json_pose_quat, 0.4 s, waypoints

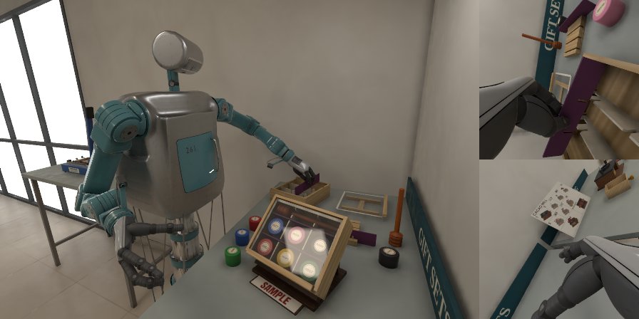R 349 -387 208, 90 41 -17, 35 -90 -27, 96, tips 15 -12 123, 21 106 124, 4 106 125. L 425 394 96, 28 44 -85, -91 41 -8, 0, tips 15 -41 124, 21 -53 125, 4 -52 125. Base. Camera 694 -676 499, -49 83 -26, 87 50 -5
{"right": {"position": [0.349, -0.387, 0.208], "rotation": [0.221, -0.761, -0.057, -0.607], "gripper": 0.096, "thumb": [0.015, -0.012, 0.123], "index": [0.021, 0.106, 0.124], "middle": [0.004, 0.106, 0.125]}, "left": {"position": [0.425, 0.394, 0.096], "rotation": [0.247, -0.530, 0.803, 0.114], "gripper": 0.000, "thumb": [0.015, -0.041, 0.124], "index": [0.021, -0.053, 0.125], "middle": [0.004, -0.052, 0.125]}, "base": [0.000, 0.000, 0.000]}

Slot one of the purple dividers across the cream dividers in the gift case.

{"left": {"position": [0.425, 0.393, 0.088], "rotation": [0.223, -0.536, 0.809, 0.095], "gripper": 0.001, "thumb": [0.017, -0.068, 0.111], "index": [0.019, -0.034, 0.116], "middle": [0.005, -0.042, 0.120]}}
